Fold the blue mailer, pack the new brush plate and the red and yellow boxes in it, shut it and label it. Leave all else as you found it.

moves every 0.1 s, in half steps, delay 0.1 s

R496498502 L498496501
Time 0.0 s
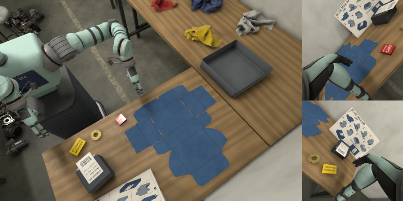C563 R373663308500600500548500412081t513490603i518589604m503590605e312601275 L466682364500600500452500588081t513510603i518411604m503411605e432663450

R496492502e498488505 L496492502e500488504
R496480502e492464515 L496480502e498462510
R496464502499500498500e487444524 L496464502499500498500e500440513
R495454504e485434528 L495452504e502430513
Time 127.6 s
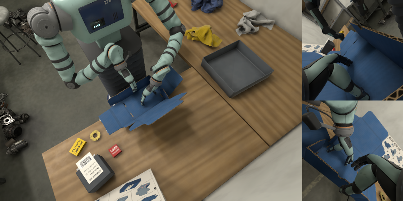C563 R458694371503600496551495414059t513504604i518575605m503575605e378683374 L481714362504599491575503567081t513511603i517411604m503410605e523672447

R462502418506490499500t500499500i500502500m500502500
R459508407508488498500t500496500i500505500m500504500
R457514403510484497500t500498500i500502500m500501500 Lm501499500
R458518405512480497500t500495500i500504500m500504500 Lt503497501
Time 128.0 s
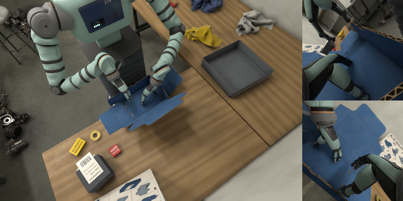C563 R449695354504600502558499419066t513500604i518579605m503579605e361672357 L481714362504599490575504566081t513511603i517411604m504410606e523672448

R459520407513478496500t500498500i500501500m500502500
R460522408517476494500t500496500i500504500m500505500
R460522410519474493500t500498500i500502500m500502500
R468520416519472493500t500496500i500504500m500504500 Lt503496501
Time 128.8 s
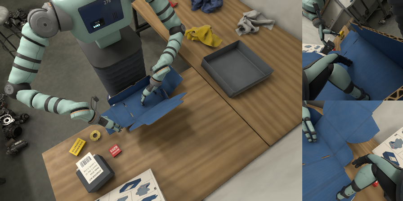C563 R436705318506596529586510450081t513492604i518587605m503586605e348647340 L481714362504599491575503566081t513511603i517411604m504411605e523672448

R531518476519470493500t500498499m500503500 Lt503494502
R531516491517470494500i500502499 Lm501498501
R526514503515472495500i500503499
R514508506509482496500 Lt503493501
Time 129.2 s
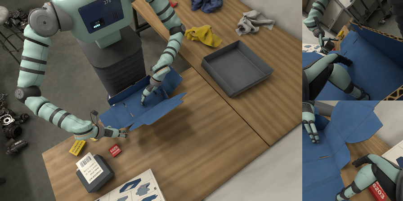C563 R443709314502590543595511472081t513490603i518585605m503589605e361651337 L481714362504599491575503566081t513511603i517411604m504410605e523672448

R504500503504494498500
R500498500 Lt503494501
Lt502495501m500499501
Lt502496500
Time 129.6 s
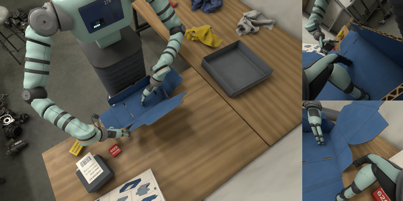C563 R444709315501589546597511478081t513490603i518587605m503589605e362652337 L481714362505600491575503567081t513510603i517411604m504409605e523672447

hold
hold
Lt502496501
Lm500501500
hold
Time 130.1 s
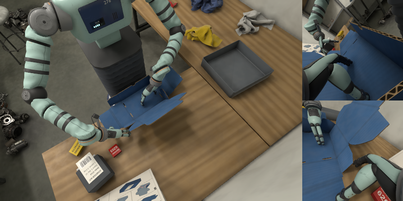C563 R444709315501589546597511478081t513490603i518587605m503589605e362652337 L480714362505600491575502567081t513510602i517411604m504409605e523672447

Lm500502501
hold
hold
Li501499500
Lt502495501
Lm500503502
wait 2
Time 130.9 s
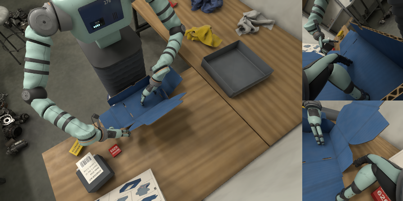C563 R444709315501589546597511478081t513490603i518587605m503589605e362652337 L480714362505600491575502566081t513510602i518411604m503409605e523672447

hold
R485496519497488499500m501501500 Lm500504502
R467494538494476496500
R467488545488474497500
R476482547482476495500i500502499 Lm500505501
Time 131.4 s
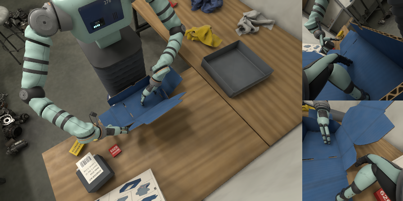C563 R439709320497591542599509488081t513490603i518588605m504589605e356651339 L480714362504600491575502566081t513510602i518411604m503409605e523672447

R490482547479480493500
R500486545477480494500
R510490544477480494500i501504499 Lm501505502
R523492542476482496500
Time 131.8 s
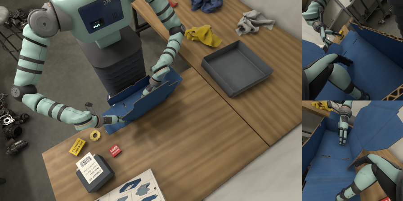C563 R437706330496597525600504503081t513490603i517586605m504590605e349650341 L480714362505600492575502566081t513511602i518411604m503409605e523672447

R536494542476486496500i502505498 Li499500500
R548498539478490495500 Lm501506502
R555504526485492501500
R557508517493496504500i500502499m500501500
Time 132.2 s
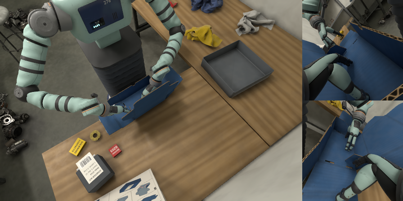C563 R446706338497600507599503512081t513490603i518588605m503588605e356654341 L480714362505600491575502566081t513511602i517411604m503409605e523672447

R550510507i500501500
R538510501498500501500m500502500
R520506499 Li501500500m501507502
hold
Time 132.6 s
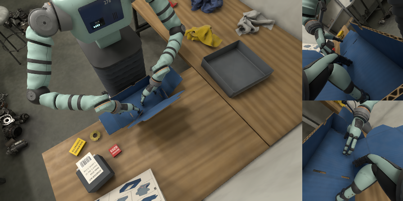C563 R456708339495600504599505513081t513490603i518589604m504589605e364657340 L480714362505600491575502567081t513511602i517411604m503409605e523672447

hold
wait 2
Lm501508503
Rm499502499 Li500499500
hold
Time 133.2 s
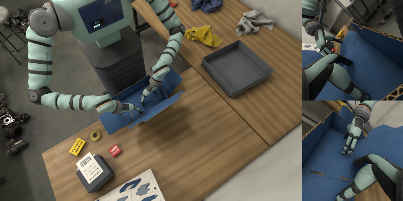C563 R456708339495600504599505513081t513490603i518589604m504590605e364657340 L480714362504600491575503566081t513511602i518411604m503409605e523672447

Lm501508502
Rm499501500
hold
Lm501509502
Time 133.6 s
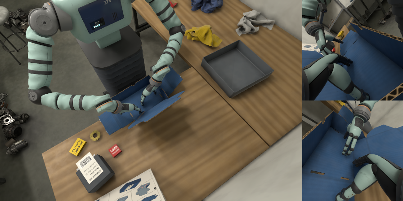C563 R456708339495600504599505513081t513490603i518589604m503590605e364657340 L480714362504600491575503566081t513511602i518410604m503409605e523672447

Lt501495501
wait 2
R474492502m500499500
R448486499501502497500
R437488489507504496500 Lm501509501
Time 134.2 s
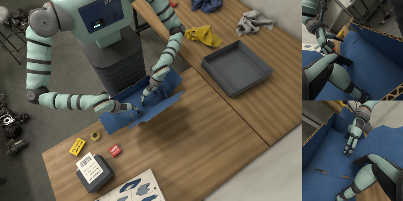C563 R450707339496600504599504513081t513490603i518589604m503590605e357655341 L480714362504600491575503566081t513511602i518410604m504410605e523672447

R437492475515506499500
R444496463522510500500 Lm501510501
R448498463523510502500t500501500i500499500m500499500
R440504496512506501500
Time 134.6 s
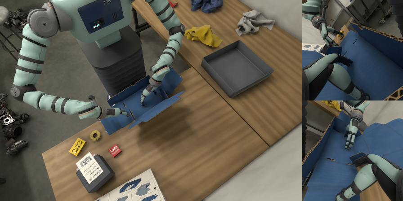C563 R437706333497598519600502507081t513490603i518588604m503589605e347649342 L480714362505600491575502567081t513511602i518410604m503410605e523672447

R430506530499504498500t500502501i500498501m500497500 Lm501510502
R422508545492502497500 Lt501494501
R421508548489500496500t500503501i500497501m500496500 Lm501510503
R425508552488502495500
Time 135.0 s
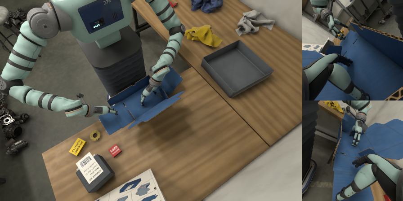C563 R420708341500599515600499505081t513492604i518586605m503586605e331644351 L480714362505600491575502567081t513511602i518410604m503410605e523672447

R431510558486502494500t500504500m500497500
R444512568480504492500t500504501i500499500e434486575
R463510574477504489500t500511502i499494502m500496501e441506589
R496506564474504488500t500502500i500497500m500497500 Lt501495501
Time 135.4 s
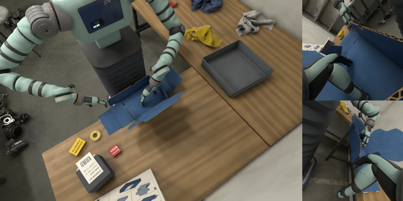C563 R408711355507600500600493503073t513498605i518583606m503583605e316641367 L480714362504600491575503567081t513510602i518410604m503410605e523672447

R525502541475504490500t500508501i500496501m500497500
R539500503483502493500t500497499i500503499m500499500
R541498471489500496500t500501500i500501500m500499500
R542498453496498502500t500510500i500493501m500495500
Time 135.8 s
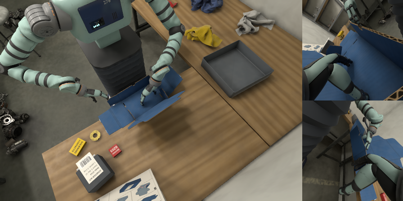C563 R414711357513598485599487502068t513501605i518582606m503580605e318652376 L480714362505600491574503567081t512510602i518410604m503410605e523672447

R540498449502496504500t500497499i500499499m500501500
R546496457504494507500
R556494468505490511500m500504500 Lt502495501m502510502
R562492481508484512500m500503500
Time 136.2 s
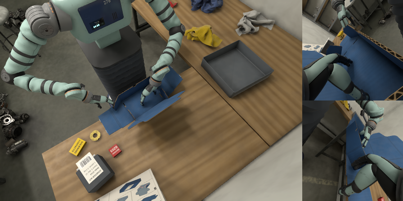C563 R424711348508599488599492507068t513499605i518580605m504580605e328655363 L480714362504599491575503567081t512510602i518410604m503410605e523672447

R563492496508478512500
R559494507509474509500m500502500
R554496516510472506500
R545496529512472505500e557510470
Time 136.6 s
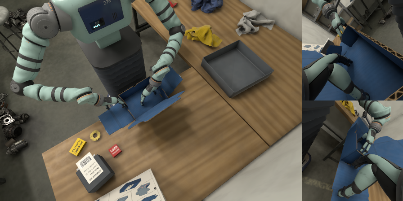C563 R437710349503600496597498526071t513498604i518580605m504582606e343657350 L480714362504600491575503567081t513510602i518410604m504410605e523672447

R536498538512472505500m500500499
R525502537509478505500m500499500
R514502533508486503500
R508500521505494502500
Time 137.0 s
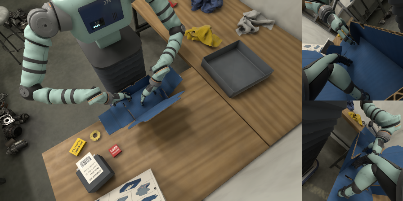C563 R443711357500600503591499541070t513498604i517580605m504582605e351659347 L480714362504600491575503567081t513510602i518410604m504410605e523672447

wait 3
Ri501501500
hold
Ri501501500 Lt501495501
Ri500501500
hold
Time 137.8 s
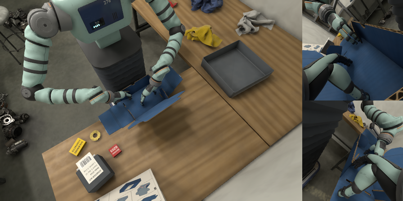C563 R443711358499600504591499542071t513498604i518581605m504581605e352659347 L480714362504600491575503567081t513510602i518410604m504410605e523672447

Ri500501500 Lm501510501
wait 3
R501498502 Lm501510502
Lt500495501
hold
hold
